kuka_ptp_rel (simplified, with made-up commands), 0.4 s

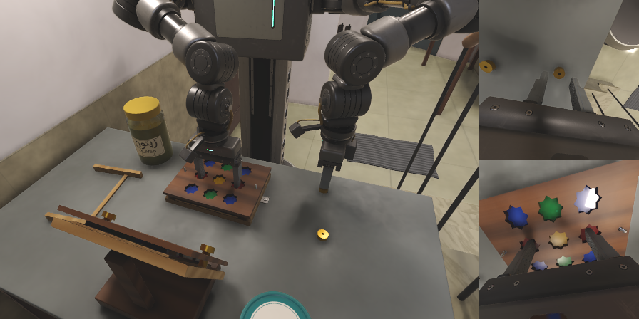R joints 99 -13 -120 65 -64 20 -6, 559 38 39, 0 0 -100, -7 -100 0, 88. L joints 101 39 -116 107 -70 3 62, 501 293 50, 0 0 -100, -100 7 0, 39. Torso joints 652. Base. Camera 1011 251 517, -72 -25 -65, -29 96 -4

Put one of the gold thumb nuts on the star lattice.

R: PTP_REL {A1 4.72, A2 4.21, A3 3.78, A4 12.13, A5 -1.23, A6 -1.71, A7 0.01}
L: PTP_REL {A1 -3.39, A2 -0.81, A3 -1.88, A4 -1.76, A5 3.22, A6 -2.94, A7 -0.99}
SET_torso({t1 2.4})
